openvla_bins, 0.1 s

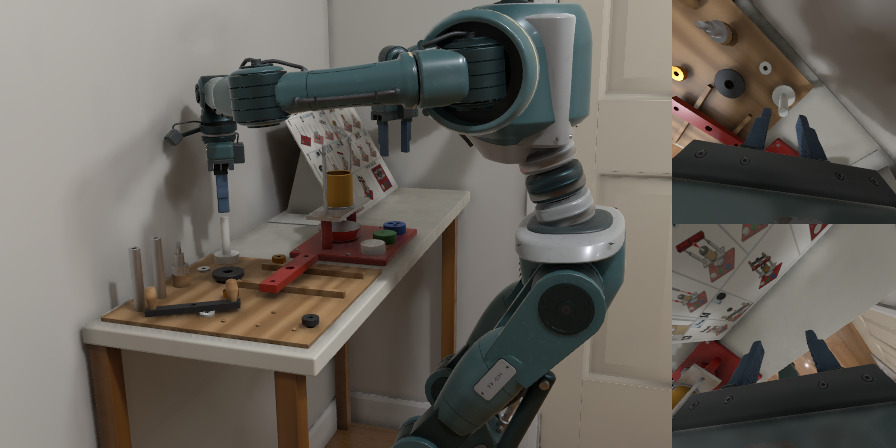R 140 -177 1811, 3 96 26, 76 -19 62, 59. L -213 -39 1450, 3 97 26, -16 -25 96, 36. Base. Camera 455, -3 -97 -26

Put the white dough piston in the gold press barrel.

128 128 128 128 128 128 137 128 134 129 128 128 128 83 128 128 128
